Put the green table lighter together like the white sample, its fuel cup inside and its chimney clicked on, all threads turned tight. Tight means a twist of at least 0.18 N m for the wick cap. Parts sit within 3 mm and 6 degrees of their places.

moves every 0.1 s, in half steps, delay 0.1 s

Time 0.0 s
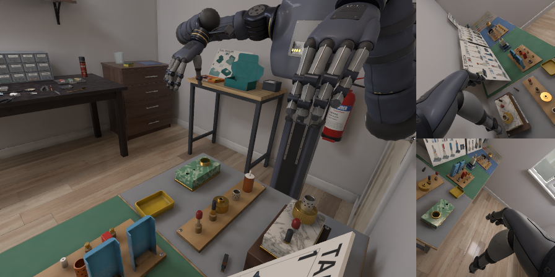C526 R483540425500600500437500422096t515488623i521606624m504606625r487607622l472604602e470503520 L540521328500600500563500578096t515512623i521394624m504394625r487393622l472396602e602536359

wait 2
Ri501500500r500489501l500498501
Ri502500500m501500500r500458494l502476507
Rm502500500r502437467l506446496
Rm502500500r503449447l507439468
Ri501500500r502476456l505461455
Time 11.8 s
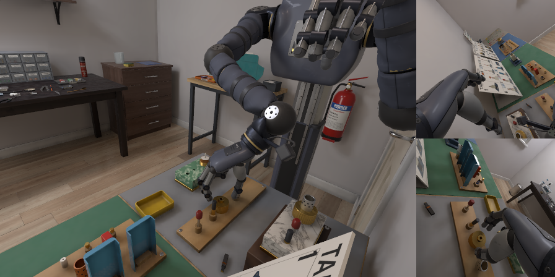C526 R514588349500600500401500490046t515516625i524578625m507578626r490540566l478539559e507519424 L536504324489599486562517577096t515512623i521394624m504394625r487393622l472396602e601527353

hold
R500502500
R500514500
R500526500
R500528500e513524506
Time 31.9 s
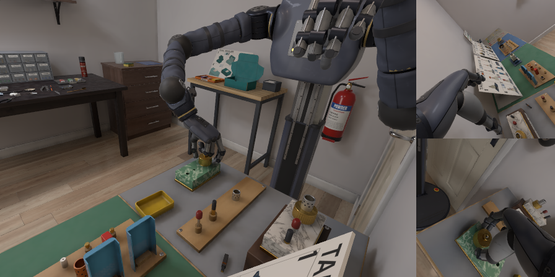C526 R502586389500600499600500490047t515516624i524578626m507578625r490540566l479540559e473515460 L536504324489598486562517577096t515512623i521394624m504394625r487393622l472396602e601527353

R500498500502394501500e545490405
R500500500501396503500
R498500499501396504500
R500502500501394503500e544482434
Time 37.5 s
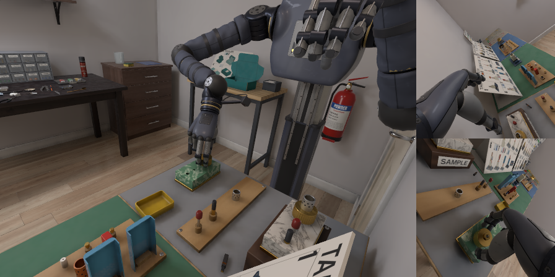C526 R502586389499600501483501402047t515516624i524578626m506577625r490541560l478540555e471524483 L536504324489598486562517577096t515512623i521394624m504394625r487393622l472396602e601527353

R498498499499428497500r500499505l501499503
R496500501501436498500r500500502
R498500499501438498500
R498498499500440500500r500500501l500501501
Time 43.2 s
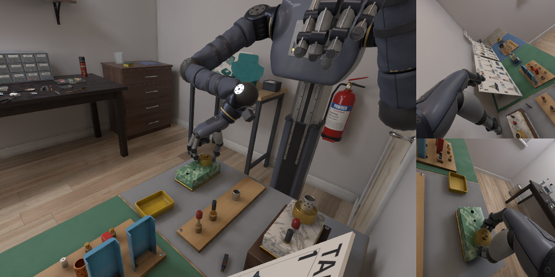C526 R502587389500600499401500486034t515522624i524571625m506571625r490542556l478542551e483535462 L537504323489598486562517577096t515512623i521394624m504394625r487393622l472396602e601527353

hold
Rt503518496i498490498m500492498r500501500
Rt501508499i499496499m500497499
R500498500500496500500t500499500i500501500m500501500r500499500
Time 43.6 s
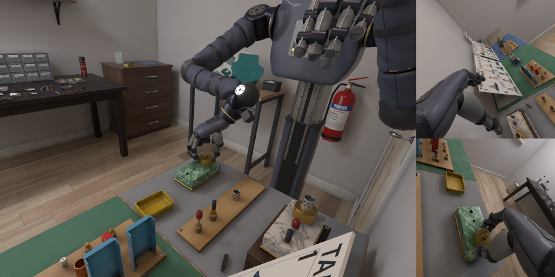C526 R502587389500600499401500488034t515522624i524571625m506571625r490543556l478542551e484535461 L537504324489598486562517577096t515512623i521394624m504394625r487393622l472396602e601527353

R500498500500474500500t500498500i500502500m500502500r500499500
R500500500500450500500t500497500i500503500m500503500e468472530
R500500500500426500500t500497500i500504500m500504500
R500500500500408500500t500496500i500504500m500504500r500500503l500499503
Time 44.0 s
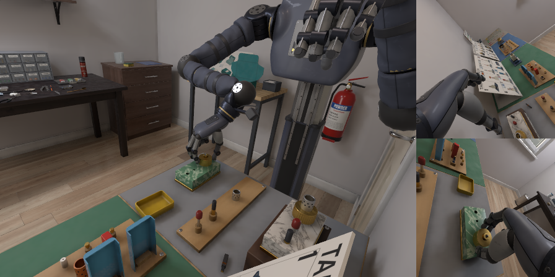C526 R502587389500600500408500462040t515519624i524574625m506574625r490542556l478542551e480532464 L537505323489598487562517577096t515512623i521394624m504394625r487393622l472396602e601527353

R501500503500398500500i500503500r500499504e453446569
R501498503500396500500m500502500r500497505l501498506
R500498500501396498500r500499506l500499504
R500500500501398498500l500500503e471436533
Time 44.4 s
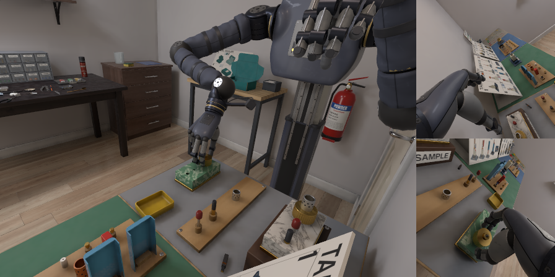C526 R502587389499600501460500408047t515516624i524577625m506577625r490540561l479540555e471521477 L536504324489598487562517577096t515512623i521394624m504394625r487393622l472396602e601527353

R500498500499412497500r500501503l500500502
R500498500497430497500r500500502
R500500500499440497500e487434475
R498500499500446500500l500500501
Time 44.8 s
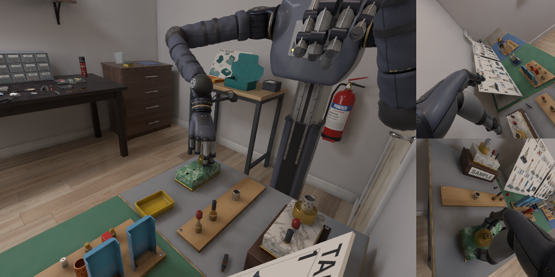C526 R503587390500600500521500402047t515515624i524577625m506578625r490540565l478540558e466509480 L536504324489598486562517577096t515512623i521394624m504394625r487393622l472396602e601527353

R497498497500452500500
R499498497500454500500
R498498499500454500500e504524499
R500500500500454500500l501499501e508552509
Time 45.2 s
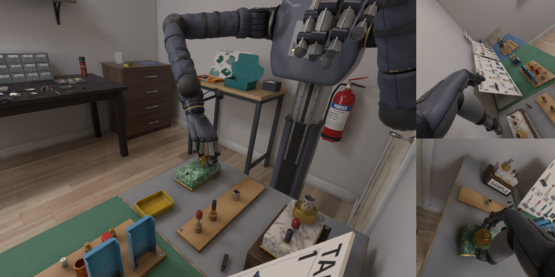C526 R502586389499600500559500419047t515515624i524577625m506578625r490540566l478540559e465501474 L537504323489599487562517577096t515512623i521394624m504394625r487393622l472396602e601527353

R499502502500442500500e514566502
R502500501500422500500
R502500501501408498500
R501498498500400500500
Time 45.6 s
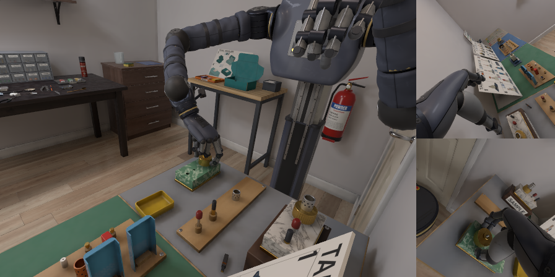C526 R502587389500600500589500454047t515515624i524578625m506578625r490540566l479539560e468511472 L536504324489598486562517577096t515512623i521394624m504394625r487393622l472396602e601527353

R501500498500398500500
R501500498499398502500
R500500500499396502500e543492409
R500500500501396503500
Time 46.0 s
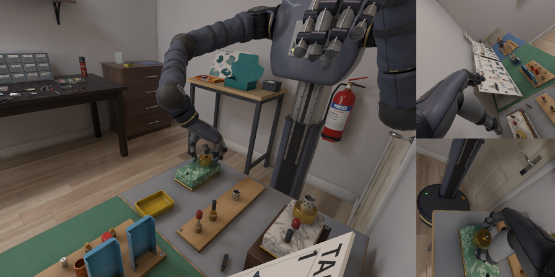C526 R502587389501600499596499529047t515515624i524578625m506578625r490540566l479539560e475514455 L536504323489598486562517577096t515512623i521394624m504394625r487393622l472396602e601527353

R498498499501396504500e545478418
R498500499501396504500
R496500499501402504500
R498500499499414502500e527480462
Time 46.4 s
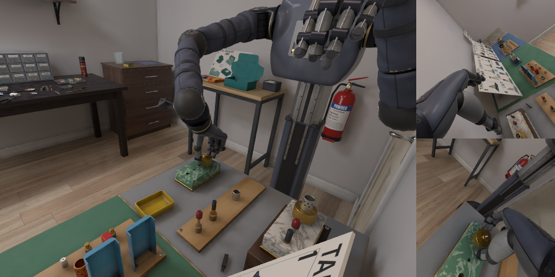C526 R503587389501600500540500592047t515515624i524578625m506578625r490540566l479539560e486510436 L537505323489599487562517577096t515512623i521394624m504394625r487393622l472396602e601527353

R498498499499436502500
R498498499501470504500
R498500499501492503500
hold
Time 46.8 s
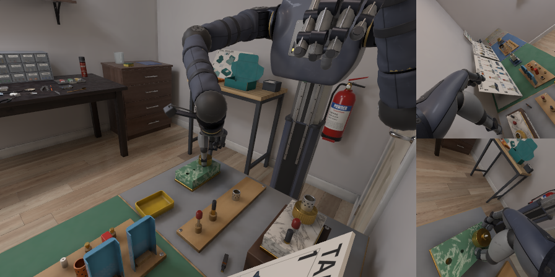C526 R502586389500600500512500599047t515515624i524578625m506578625r490540566l479539560e488508433 L537504324489598486562517577096t515512623i521394624m504394625r487393622l472396602e601527353

hold
R499500502499502502500t500507500i500492500m500493500
R499500502499504502500t500512500i500488500m500489500
Rm500489500
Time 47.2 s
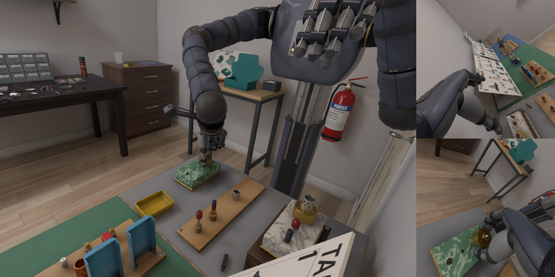C526 R502587389500600500512500599040t515518624i524574625m506574625r490540566l479539560e488508433 L536504324489599487562517577096t515512623i521394624m504394625r487393622l472396602e601527353

R500500500501506498500t500502500i500501500m500501500
R500500500499530497500t501511497i499497498m500499498r500501498l500501498
R500502500500556500500t502520494i498492497m500494496r500500497l500500497
R499502502500578500500t502523494i498489497m500491497l501500497
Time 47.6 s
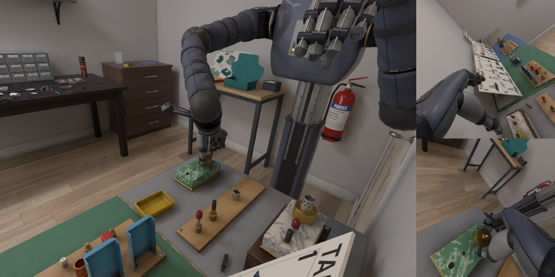C526 R502587389500600500535500594035t515522624i524571625m506572624r490540564l479539558e487510435 L537505323489599487562517577096t515512623i521394624m504394625r487393622l472396602e601527353

R499502502500594500500t503524494i498487497m500489497r500500497l501500497e467512544
R499502502500600500500r500500497
R499502502500600500500t503523494l500500498
R499502502498598499500r500500497l500500498e454506580
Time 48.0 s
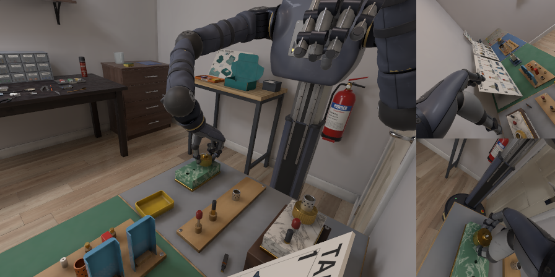C526 R502587389500600500588500547034t514522624i524571625m506571624r491540561l479539555e479513447 L537504324489598487562517577096t515512623i521394624m504394625r487393622l472396602e601527353

R499504502498598499500
R499504502498600499500r500501497l500501498e459500590
R499504502498600499500
R499506502501600498500
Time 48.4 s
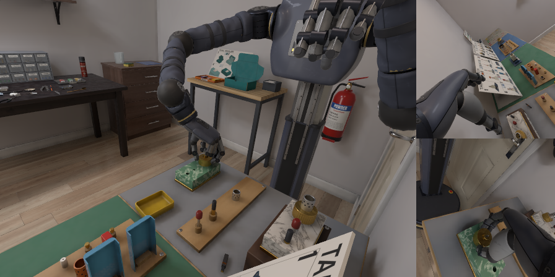C526 R502587389499600500598501483034t514522624i524571625m506571624r491540558l479540553e472512461 L537504324489598487562517577096t515512623i521394624m504394625r487393622l472396602e602527353

R499506502499596497500t504523494r499501499l500501499e476478568
R499504502498576499500e480462542
R499506502500554500500e486452512
R500506500500544500500r500501499l500501499e490444493
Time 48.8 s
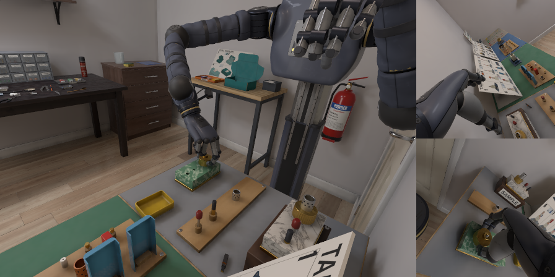C526 R502587389500600500566500425034t515522624i524571625m506571624r490541557l478541552e466505474 L537504324489598486562517577096t515512623i521394624m504394625r487393622l472396602e601527353

R499506502500544500500
R501506503500538500500
R501506503500524500500
R501506503500516500500e500496500
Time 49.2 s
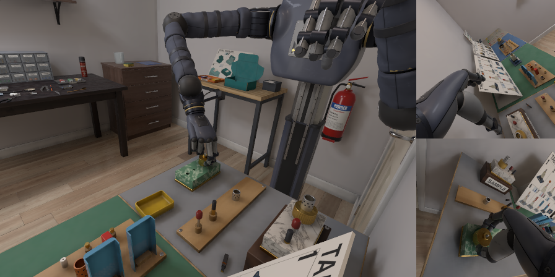C526 R502587389500600500543499410034t516522624i524571625m506571624r490542556l478542551e465497473 L537504324489598486562517577096t515512623i521394624m504394625r487393622l472396602e601527353

R501506503500514500500
R501506503502512501500
R501506503502512501500
R501506503500512500500e500512506
